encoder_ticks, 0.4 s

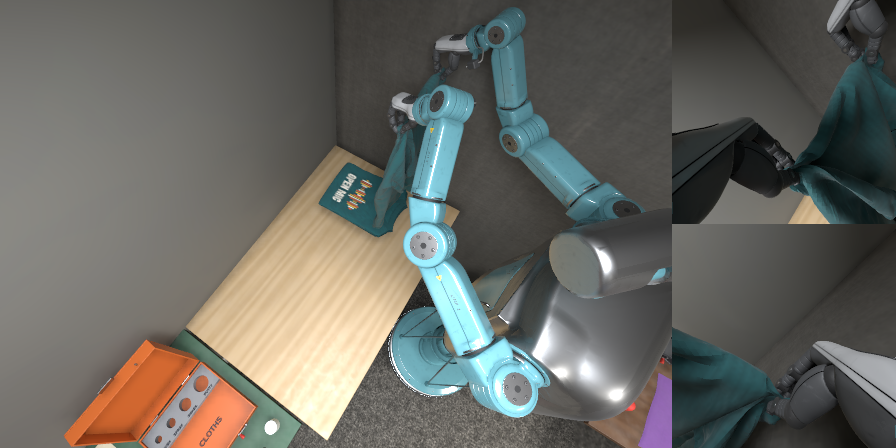R joints 83 19 -8 65 19 -104 0, 611 -336 687, 9 0 -100, 100 -3 9, 0, tips 15 28 124, 21 43 123, 4 44 124. L joints 100 -18 -46 47 34 -94 39, 560 -95 699, 11 -2 -99, -98 17 -11, 0, tips 16 -35 124, 22 -50 125, 4 -46 125. Torso joints 545. Base. Camera 256 446 1385, 30 -29 -91, -72 -69 -2
2994,2262,1954,2790,2263,860,2053,0,15,28,124,21,43,123,4,44,124,3184,1848,1526,2581,2431,979,2491,0,16,-35,124,22,-50,125,4,-46,125,545,0,0,2048

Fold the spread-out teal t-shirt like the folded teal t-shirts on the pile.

2979,2261,1957,2797,2261,864,2053,0,20,69,105,17,21,109,5,33,117,3149,1830,1586,2593,2355,964,2467,0,21,-75,102,17,-20,109,6,-33,117,561,0,0,2048
